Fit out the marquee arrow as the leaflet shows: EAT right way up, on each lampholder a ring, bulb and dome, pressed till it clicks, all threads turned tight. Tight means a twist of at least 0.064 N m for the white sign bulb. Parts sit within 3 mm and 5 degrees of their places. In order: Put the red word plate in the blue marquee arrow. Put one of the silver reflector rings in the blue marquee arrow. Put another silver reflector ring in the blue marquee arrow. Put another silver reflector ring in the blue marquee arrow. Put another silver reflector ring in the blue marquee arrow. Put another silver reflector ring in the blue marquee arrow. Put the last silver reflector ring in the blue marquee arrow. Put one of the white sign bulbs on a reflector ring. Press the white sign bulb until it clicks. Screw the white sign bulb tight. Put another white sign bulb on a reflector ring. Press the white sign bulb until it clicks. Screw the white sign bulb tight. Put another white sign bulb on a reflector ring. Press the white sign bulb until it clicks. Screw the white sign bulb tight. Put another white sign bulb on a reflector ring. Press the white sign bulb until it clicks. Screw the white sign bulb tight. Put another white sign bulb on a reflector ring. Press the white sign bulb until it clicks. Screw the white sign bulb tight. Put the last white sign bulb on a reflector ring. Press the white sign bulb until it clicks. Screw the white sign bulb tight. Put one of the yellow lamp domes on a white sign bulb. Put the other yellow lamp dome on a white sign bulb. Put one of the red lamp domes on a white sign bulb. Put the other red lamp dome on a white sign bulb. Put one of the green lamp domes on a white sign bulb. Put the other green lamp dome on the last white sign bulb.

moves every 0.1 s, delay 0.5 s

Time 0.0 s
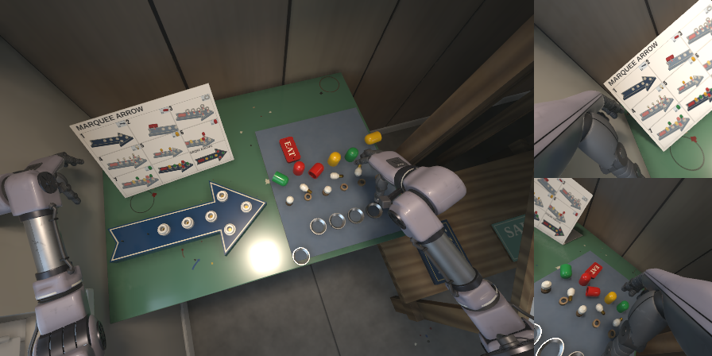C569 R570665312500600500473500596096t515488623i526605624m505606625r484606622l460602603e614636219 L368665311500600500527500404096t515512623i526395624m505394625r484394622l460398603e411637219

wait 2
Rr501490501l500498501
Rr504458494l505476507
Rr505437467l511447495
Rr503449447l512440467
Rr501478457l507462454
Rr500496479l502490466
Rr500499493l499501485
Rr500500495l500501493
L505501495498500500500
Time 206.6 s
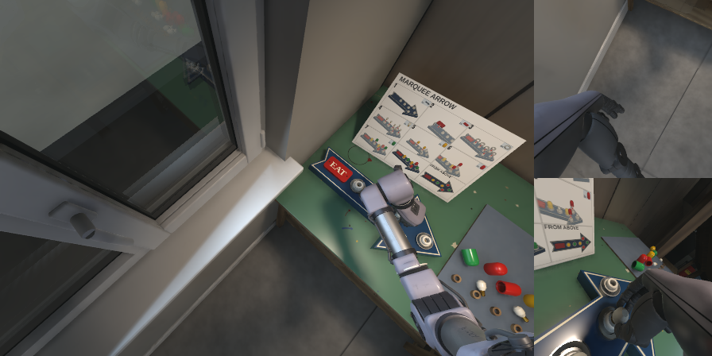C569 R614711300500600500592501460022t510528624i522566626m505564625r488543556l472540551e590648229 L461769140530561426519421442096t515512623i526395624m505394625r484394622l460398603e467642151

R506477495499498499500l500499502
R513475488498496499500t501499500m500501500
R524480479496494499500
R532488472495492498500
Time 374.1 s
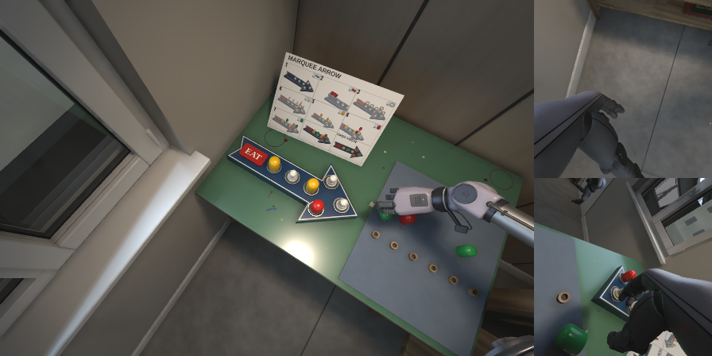C569 R597697303496596529401500486052t515513624i523580625m505581625r489540566l473537560e638599233 L457770141530561427520421442096t515512623i526395624m505394625r484394622l460398603e462643152

R511517499494498498500
R503511499
R499506499
R499503500
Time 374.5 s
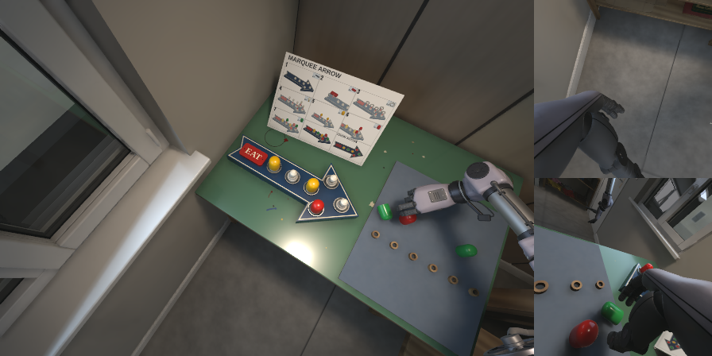C569 R616707303498600508402500480052t515513624i523580625m505581625r489540566l473537560e628616238 L456770141530561427520421442096t515512623i526395624m505394625r484394622l460398603e462643152

hold
hold
hold
R500508498499500500500
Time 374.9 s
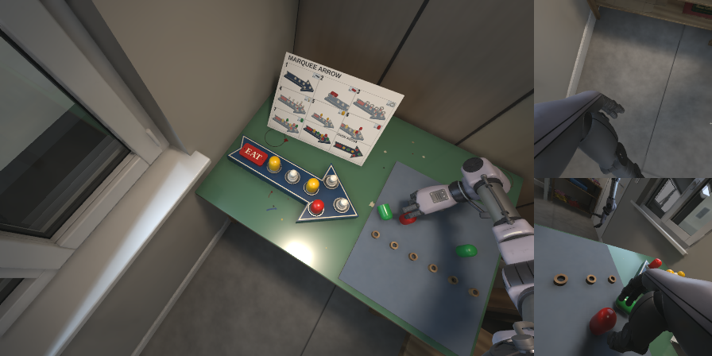C569 R622713302500600501402500478052t515513624i523580625m505581625r489540566l473537560e619625246 L457770141530561427520421442096t515512623i526395624m505394625r484394622l460398603e462643152

R501515496
R500520496
R501521495t500502500i500498500m500498500
R501517496t500505500i500495500m500495500
R501510498t500508500i499492500m500492500
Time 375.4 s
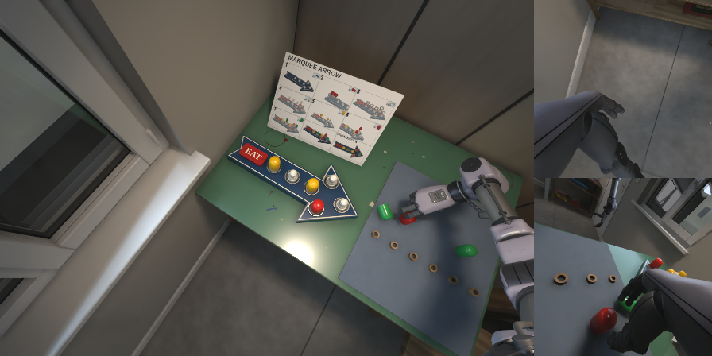C569 R621713302500600501402500478052t515513624i523580625m505581625r489540566l473537560e618625247 L457770141530561427520421442096t515512623i526395624m505394625r484394622l460398603e462644152

R501505499t500510500i499490500m500490500
R500502500t500511500i499489500m500489500
Rt500502500i500498500m500498500
Rt501510498i500495498m500496498r500500499l500500499
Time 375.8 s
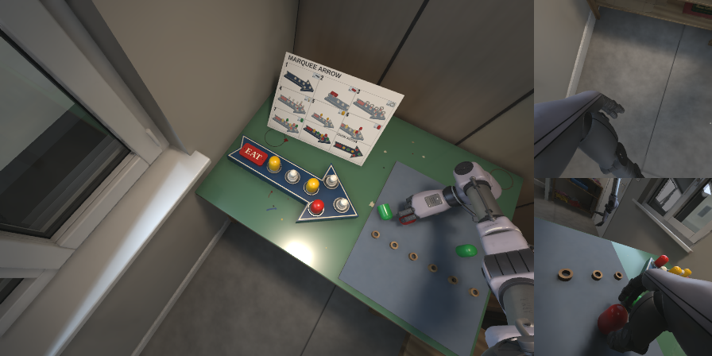C569 R622721300500600500402500478051t515514624i523580625m505580625r489540566l473537560e612629251 L457770141530561427520421442096t515512623i526395624m505394625r484394622l460398603e462643152

Rt503524493i499489496m500490495r500500497l500500497
Rt504533489i499483495m500485494
R500498500r500500497l500500497
R498491501t503532488i499482495m500483494r500500497l500500498
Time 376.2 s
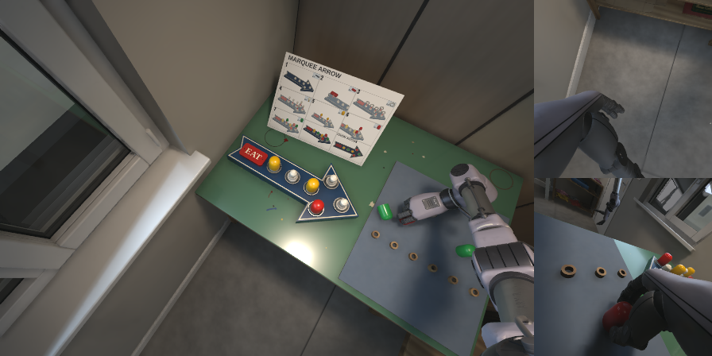C569 R622724300500600500402500478035t515521625i523571626m505571626r489540566l473537560e610630254 L456770141530561427520421442096t515512623i526395624m505394625r484394622l460398603e462643152

R495482503500502500500l500500498
R485476508500505500500t503532489r500500497l500500498
R474473513500509500500
R464474517500512501500r500501497l500501498
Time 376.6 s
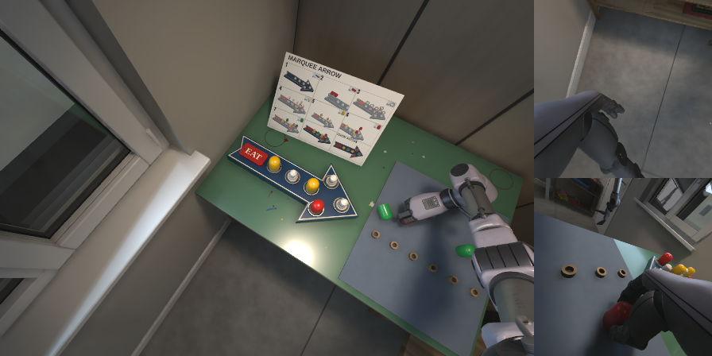C569 R622724300500600500402500478032t515523624i523570625m505571625r489540564l473537557e610630254 L457770141530561427520421442096t515512623i526395624m505394625r484394622l460398603e462644152

R458477520500514501500
R454480522500515501500
R455483522500515501500r500501498l500501499
R453484523501516501500
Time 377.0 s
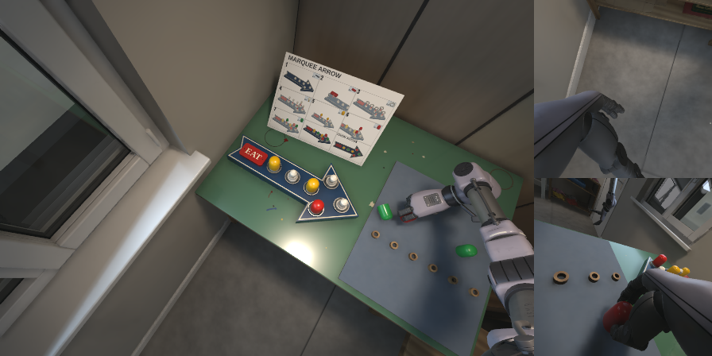C569 R619717301501600500402501482032t514523624i523570625m505571625r489540560l473537555e616628246 L457770141530561427520421443096t515512623i526395624m505394625r484394622l460398603e462643152

R453486524501516501500
R453488523500516501500t504532488r500501499l500501499
R452488524500516501500
R452490523501516500500
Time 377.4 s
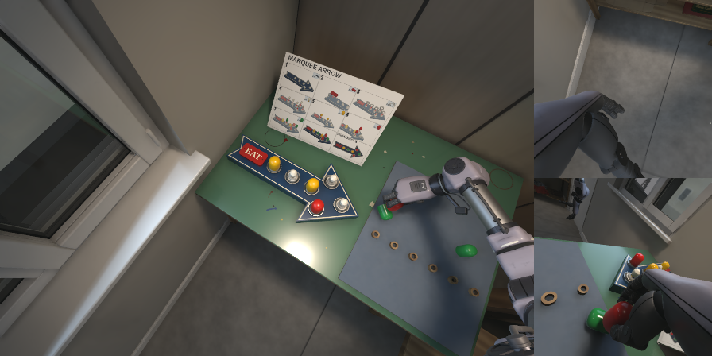C569 R602707309501600499400501501032t514523624i523570625m505571625r488541558l473538553e620626240 L457770141530561427520421443096t515512623i526395624m505394625r484394622l460398603e462644152

R453493523501516500500
R456497521500515500500
R463501518500512500500
R476503512501508500500
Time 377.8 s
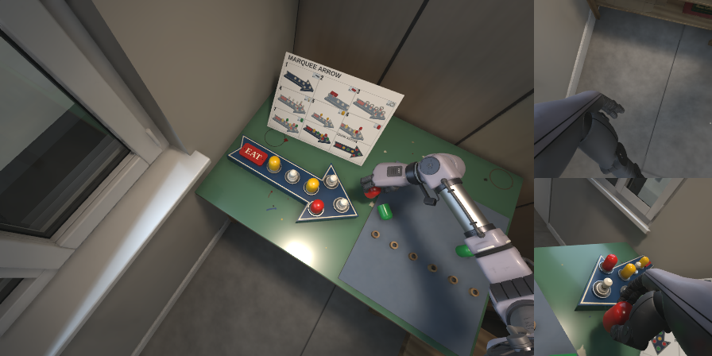C569 R582701319500600499403500524032t514523624i523570625m505571625r488542556l472539552e614632239 L457770141530561427520421443096t515512623i526395624m505394625r484394622l460398603e462643152

R488505506501504499500
R497504502500502499500
R499503500
hold
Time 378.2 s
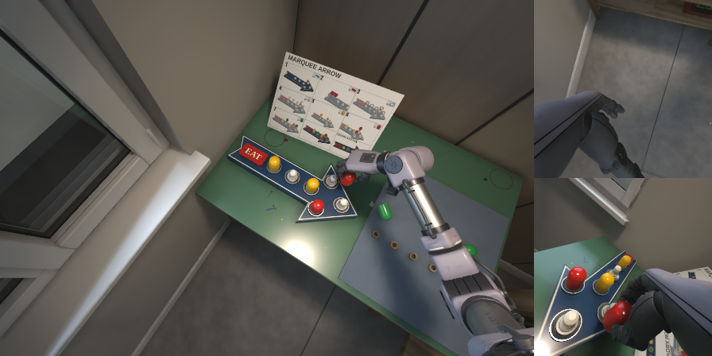C569 R562698329499600499411500546032t514523624i523570625m505571625r488543555l472540551e596644241 L456770141530561427520421442096t515512623i526395624m505394625r484394622l460398603e462643152

hold
hold
R501505500
R501511500
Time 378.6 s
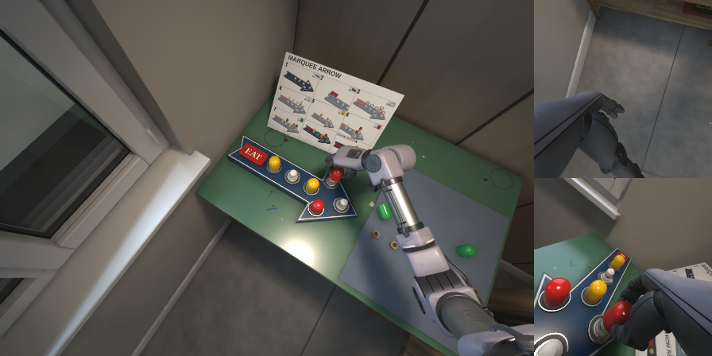C569 R555700332500600499415500553032t514523624i523570625m505571625r488543555l472540551e587647242 L457770141530561427520421442096t515512623i526395624m505394625r484394622l460398603e462643152

R500517500
R500521500
R500520500t505532489
R500516500
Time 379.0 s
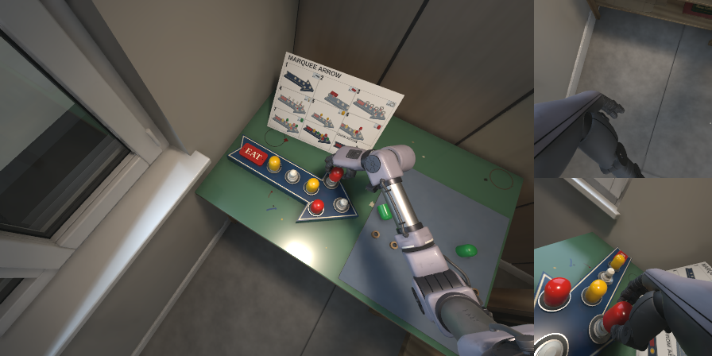C569 R555700332500600500416500554032t514523624i523570625m505571625r488543555l472540551e587647242 L457770141530561427520421442096t515512623i526395624m505394625r484394622l460398603e462644152

R500511499
R500510498
R501508497
R502507496
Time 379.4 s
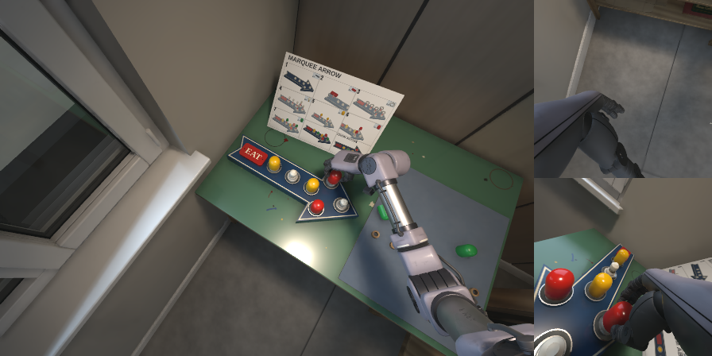C569 R555708332500600499416500554032t514523624i523570625m505571625r488543555l472540551e584648242 L456770141530561427520421442096t515512623i526395624m505394625r484394622l460398603e462644152

R502509494
R502511493
R502512492
R503512492
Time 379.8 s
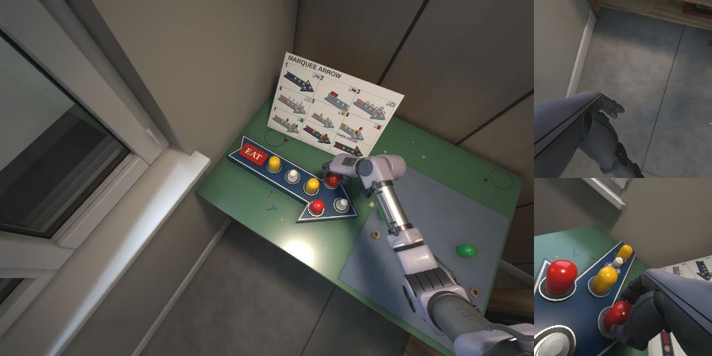C569 R555713332500600500416500554032t515523624i523570625m505570625r488543555l472540551e582649243 L456770141530561427520421442096t515512623i526395624m505394625r484394622l460398603e462643152

hold
hold
hold
R502509492
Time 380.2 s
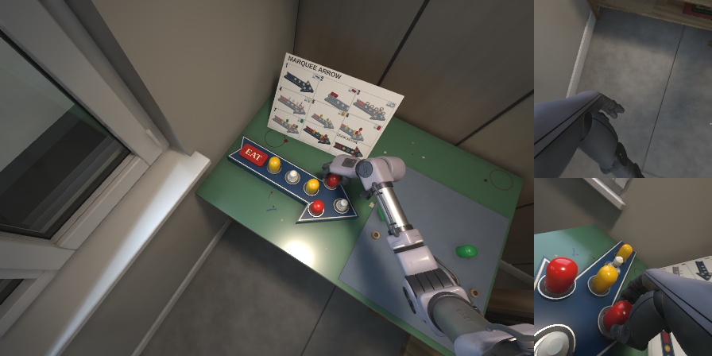C569 R555714332499600501416499554032t515523624i523570625m505571625r488543555l472540551e583649242 L456771141530561427520421442096t515512623i526395624m505394625r484394622l460398603e462644152

R502507494
R501503496
R500499498
R500497499
R500496499
R500496499
hold
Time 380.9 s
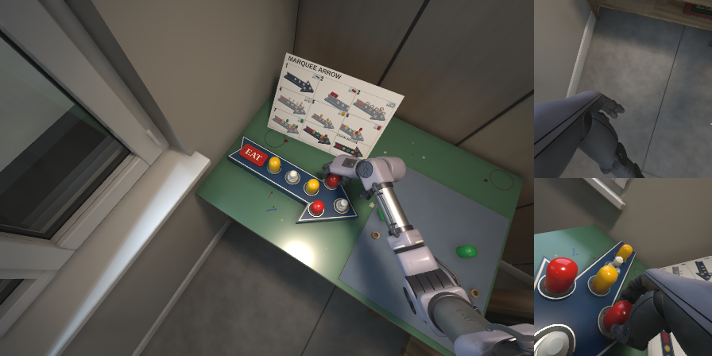C569 R555713332499600501416499554032t515524624i523570625m505571625r488543555l472540551e583649242 L456771141530561427520421442096t515512623i526395624m505394625r484394622l460398603e462644152

R500496500
hold
Rt502525493i499486497m500487496
R500498500t501509498i500495499m500495499
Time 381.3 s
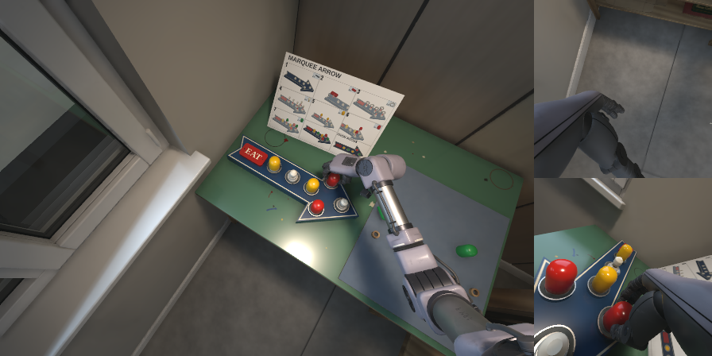C569 R555713332500600500416500554032t515524624i523570625m505571625r488543555l472540551e582649243 L456770141530561427520421442096t515512623i526395624m505394625r484394622l460398603e462643152

R500500500t500499500i500501500m500501500
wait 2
Rt500500499i500501500m500501500
Rt500498500i500503500m500503500
Rt500493500i501507500m500507500r500499503l500499502
Rt500491500i501508499m500509499r500499505l500499504
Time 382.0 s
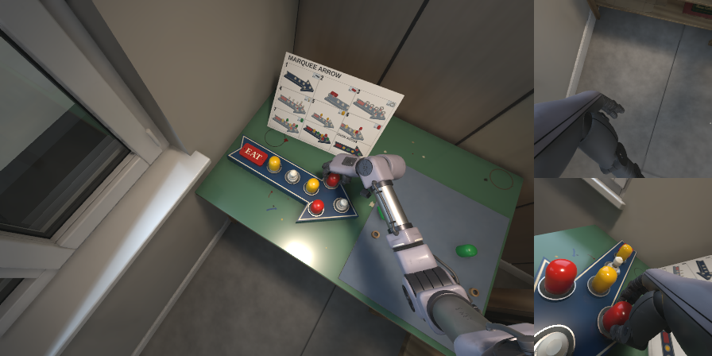C569 R555713332500600500416500554034t515522624i523572626m505572626r488543555l472540551e582649243 L456770141530561427520421442096t515512623i526395624m505394625r484394622l460398603e462643152

Rt500494501i500505500m500505500r500499506l500499504
Rt500497500m500501500r500499505l500499505
R500494500r500499505l500499504
R500486500r500499504l500499503
R502477499500501500500r500499503l500500502
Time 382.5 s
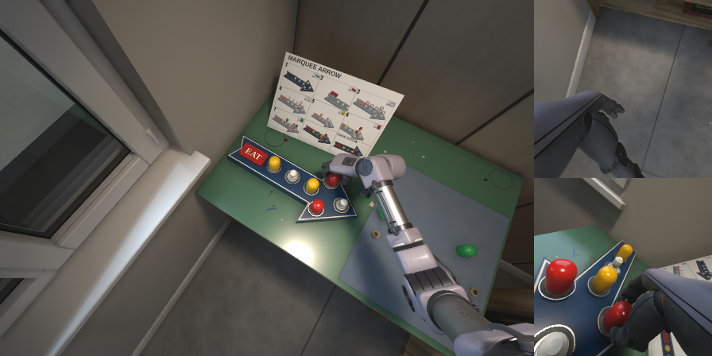C569 R555713332500600500416500554042t515519624i523576626m505576626r488543556l472540551e582649243 L457770141530561427520421442096t515512623i526395624m505394625r484394622l460398603e462644152

R504471498500502500500l500500501
R511474494500506500500
R518481490500511500500
R525488486500515500500
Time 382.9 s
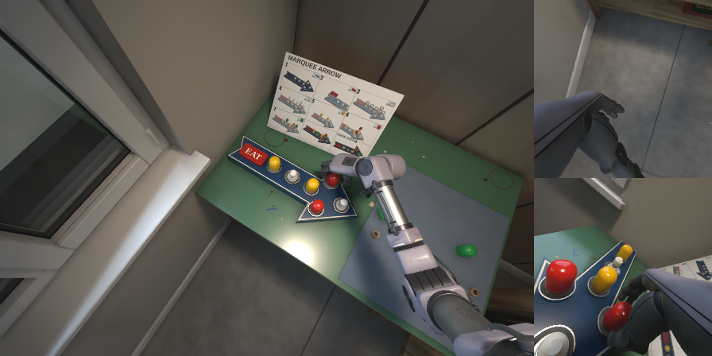C569 R555712332500600500416500554053t514513624i524581626m505581625r489541563l473538557e583649243 L456770141530561427520421442096t515512623i526395624m505394625r484394622l460398603e462644152

R529493484500517500500
R531495483500518500500
R531496482500519500500
R530497482500519500500
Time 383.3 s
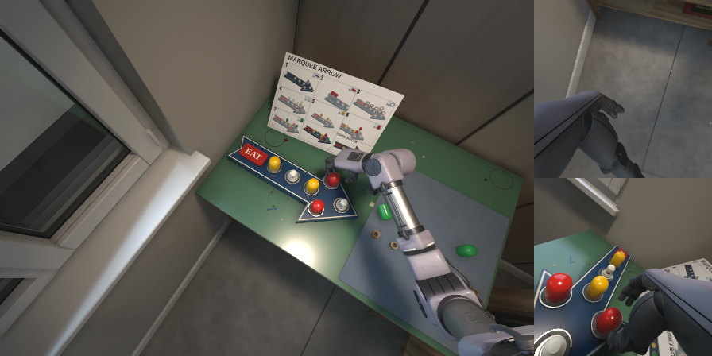C569 R557701331500600500418500557053t514513624i524581626m505581625r489540566l473538559e589647240 L456770141530561427520421442096t515512623i526395624m505394625r484394622l460398603e462644152

R530499483500518501500
R531500483500518500500
R532500482500519500500
R530501482500519500500
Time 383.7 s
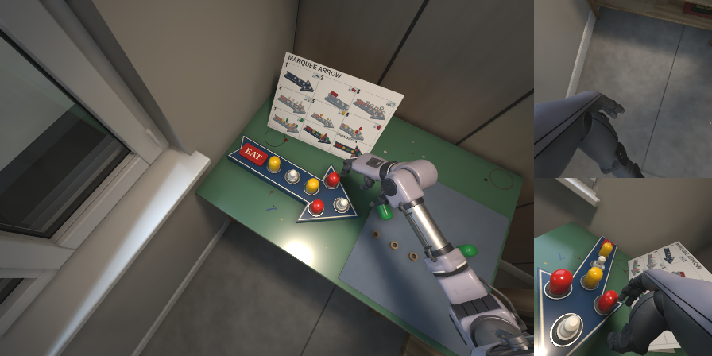C569 R569697325500600500434500575053t514513624i524581626m505581625r489540566l473538559e603642229 L457770141530561427520421443096t515512623i526395624m505394625r484394622l460398603e462644152

R530502483500519500500
R531503483500519500500
R530503483500518500500
R530503483500519500500
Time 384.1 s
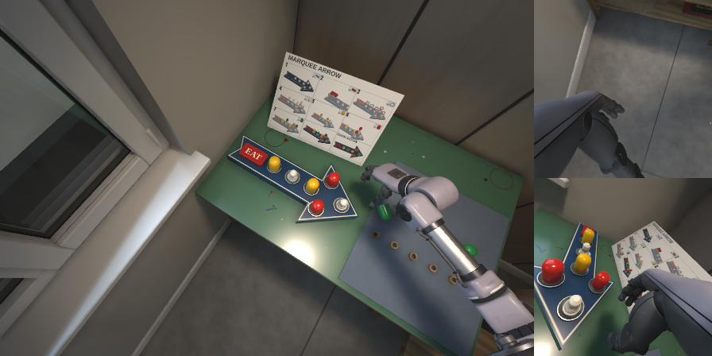C569 R583696317500600500458500591053t514513624i524581626m505581625r489540566l473538559e616632219 L457770141531561427520421443096t515512623i526395624m505394625r484394622l460398603e462644152

R530503483500519500500
R531504483500519500500
R530504483500518500500
R530504483500519500500
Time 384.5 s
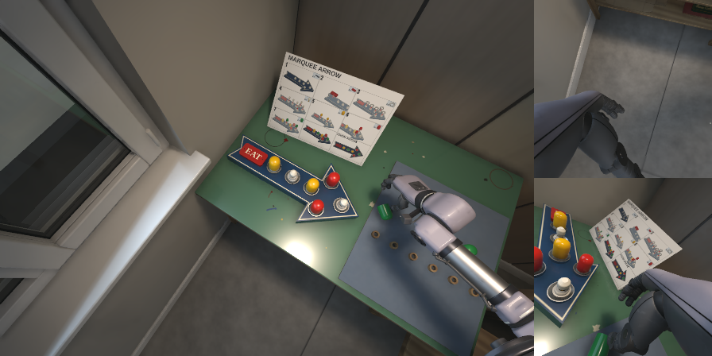C569 R596697310500600500485500599053t514513624i524581626m505581625r489540566l473538559e625622213 L457770141531561427520421443096t515512623i526395624m505394625r484394622l460398603e462644152

R531504483500519500500
R531504482500519500500
R530503483500519499500
R531504483500519499500
